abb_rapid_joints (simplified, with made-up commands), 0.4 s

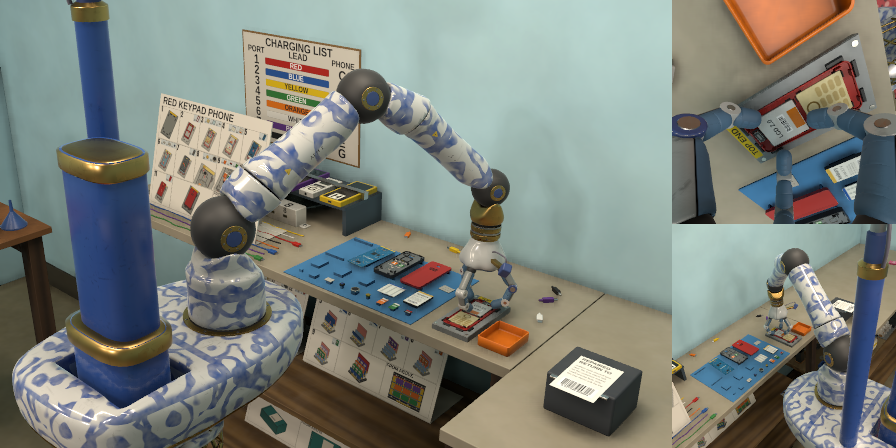R joints 21 47 -11 87 8 49 -153, 518 -248 23, -6 0 -100, -49 87 3, 51, tips 0 -34 135, 29 17 134, -29 17 135. Torso joints 512. Base. Camera -786 -1014 838, 69 61 -39, 66 -75 0
MoveAbsJ [20.6,46.9,-10.8,87.4,8.1,49.3,-153.3], v10, fine, tool0;
g_MoveTo 51.5;
Set_thumb [0.0,-33.6,134.6];
Set_index [29.1,16.7,134.3];
Set_middle [-29.4,17.2,135.0];
Set_torso [511.7];
Set_base [0.0,0.0,0.0];

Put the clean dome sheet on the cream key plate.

MoveAbsJ [19.1,43.8,-10.4,91.1,8.0,48.4,-151.9], v60, fine, tool0;
g_MoveTo 55.2;
Set_thumb [0.0,-35.6,136.6];
Set_index [31.1,17.7,137.3];
Set_middle [-30.4,18.2,137.0];
Set_base [0.2,-0.1,0.0];
